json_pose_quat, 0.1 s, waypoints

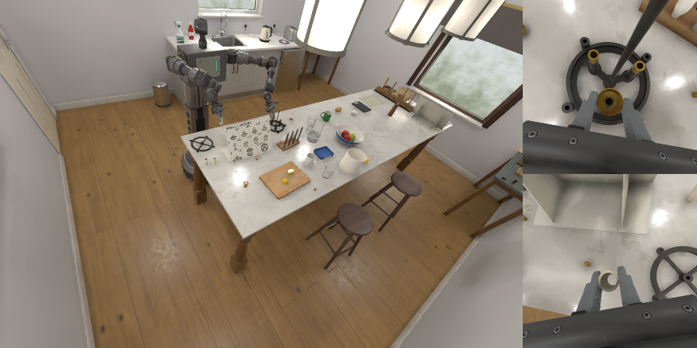R 440 -57 181, 51 13 -85, 25 -97 0, 25. L 510 493 90, 49 17 -86, 34 -94 1, 38. Base. Camera 1758 -919 1303, -44 51 -74, 62 77 16
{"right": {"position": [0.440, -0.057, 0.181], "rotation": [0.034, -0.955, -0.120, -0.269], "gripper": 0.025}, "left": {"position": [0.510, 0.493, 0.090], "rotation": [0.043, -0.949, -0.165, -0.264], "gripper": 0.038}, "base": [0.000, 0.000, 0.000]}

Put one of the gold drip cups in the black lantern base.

{"right": {"position": [0.440, -0.058, 0.180], "rotation": [0.035, -0.955, -0.120, -0.270], "gripper": 0.000}, "left": {"position": [0.510, 0.493, 0.084], "rotation": [0.046, -0.949, -0.161, -0.269], "gripper": 0.001}, "base": [0.000, 0.000, -0.001]}
